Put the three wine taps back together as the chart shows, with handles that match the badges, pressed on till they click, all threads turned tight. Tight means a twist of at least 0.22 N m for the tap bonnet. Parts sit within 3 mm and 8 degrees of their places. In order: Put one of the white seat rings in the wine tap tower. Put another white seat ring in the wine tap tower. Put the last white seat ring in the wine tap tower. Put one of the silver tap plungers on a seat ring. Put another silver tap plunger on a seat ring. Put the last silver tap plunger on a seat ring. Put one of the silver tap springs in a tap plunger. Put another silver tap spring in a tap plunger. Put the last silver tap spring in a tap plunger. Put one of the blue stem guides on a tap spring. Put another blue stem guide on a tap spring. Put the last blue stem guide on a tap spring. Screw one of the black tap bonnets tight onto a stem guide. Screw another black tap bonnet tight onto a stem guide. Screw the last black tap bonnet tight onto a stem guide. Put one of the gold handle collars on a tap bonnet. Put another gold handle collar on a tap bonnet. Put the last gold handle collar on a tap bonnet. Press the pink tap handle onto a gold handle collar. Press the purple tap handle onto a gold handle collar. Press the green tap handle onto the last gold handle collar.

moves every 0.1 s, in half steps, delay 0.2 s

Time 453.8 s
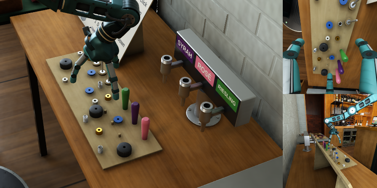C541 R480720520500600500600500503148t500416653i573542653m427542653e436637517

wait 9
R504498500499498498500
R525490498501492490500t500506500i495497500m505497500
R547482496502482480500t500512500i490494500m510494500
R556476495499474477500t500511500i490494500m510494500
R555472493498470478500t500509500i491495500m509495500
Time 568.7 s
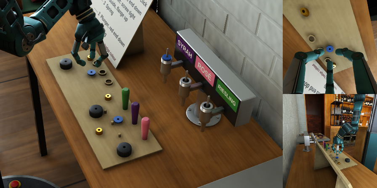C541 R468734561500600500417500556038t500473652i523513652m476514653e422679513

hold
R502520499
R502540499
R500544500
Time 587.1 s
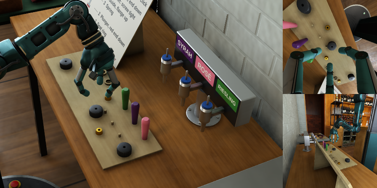C541 R476725512500600499416500555054t500465652i531518652m470518653e406683488

R500514500
R500504500
R500500500
hold
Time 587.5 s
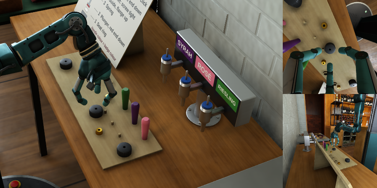C541 R476731513500600500416500555054t500465652i531518652m470518653e405683487

hold
hold
R500522500
R500542500
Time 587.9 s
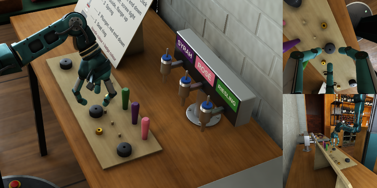C541 R476731513500600500416500555054t500465652i531518652m470518653e405683487

R499548498
R500542500
R500532500
R500518500
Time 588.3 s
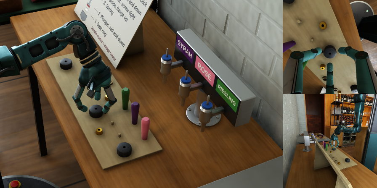C541 R476740513500600500416500555054t500465652i531518652m470518653e405683487

R500508500
hold
hold
hold
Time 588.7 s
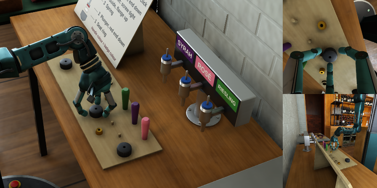C541 R476743513500600500416500555054t500465652i531518652m470518653e405683487

Rt500504500i496497500m505497500
Rt500509500i491495500
Rt500504501m505497500
Rt500504500i496498500m505497500
Ri497498499m504498499
Rt500510496i489494495m512493495
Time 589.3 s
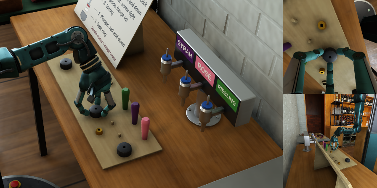C541 R476743513500600500416500555041t500471653i524514652m474515653e405683487

Rt500515494i482490491m518489491
Rt500516493i481489490m520488490
Rt500515494
hold
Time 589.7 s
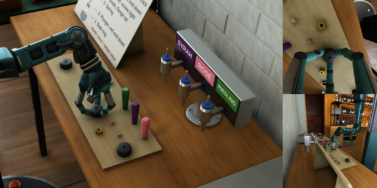C541 R476743513500600500416500555036t500474652i522513651m477513652e405683487

hold
R503470501500498500500
R506440501500494500500
R519414507500490500500
R535404513500486500500
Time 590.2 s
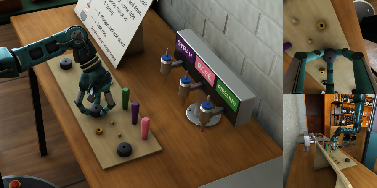C541 R476739513500600500416500554036t500474651i522513651m477513652e405683487

R552404522500484500500
R565410527499484503500
R574416531498484501500
R580422532500484500500
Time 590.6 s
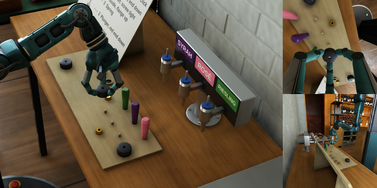C541 R484719516500600500411500545036t500474651i522513651m477513652e417683494

R580428532500484500500
R584430534500484500500
R586436535500484500500
R590440537502484499500
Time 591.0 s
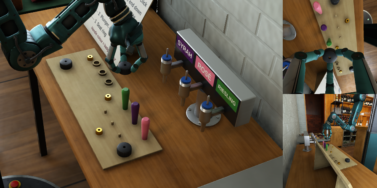C541 R501703523500600500406500534036t500474651i522513651m477513652e437678504

R593446538502484499500
R589456536500486500500
R567482526499490498500
R540510517501492497500
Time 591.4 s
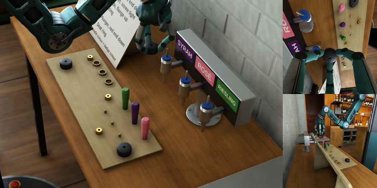C541 R520691530499600500403499523036t500474651i522513651m477513652e455667512

R516518506
R503510501
hold
R500500500
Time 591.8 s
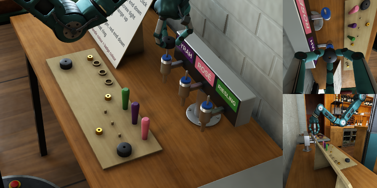C541 R528692533500600500402500518036t500474651i522513651m477513652e458665512

hold
hold
R500514500
R497526499
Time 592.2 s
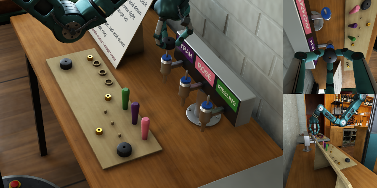C541 R528692533500600500402500518036t500474651i522513651m477513652e458665512

R497530499
R500524500
R500520500
R500516500
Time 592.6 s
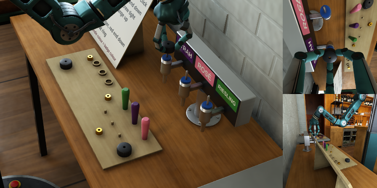C541 R528697533500600500402500518036t500474651i522513651m477513652e456667512

R500510500
hold
hold
R500518500
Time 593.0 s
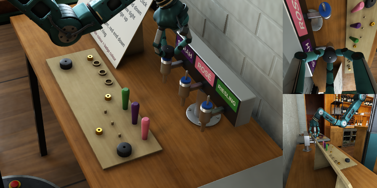C541 R528700533500600500402500518036t500474651i522513651m477513652e455668511

R500534500
R499530498
R499516498500506500500
R500506500500532500500
